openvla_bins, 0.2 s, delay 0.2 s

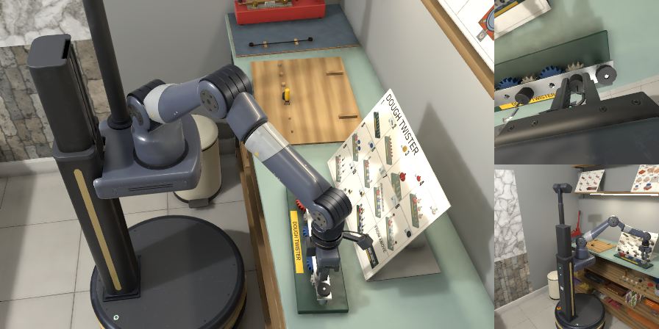R 177 250 1275, 2 71 70, 4 70 -71, 24. Base. Camera 1162, -2 -70 -71

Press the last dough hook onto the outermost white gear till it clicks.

128 124 124 128 128 128 0 128 128 128
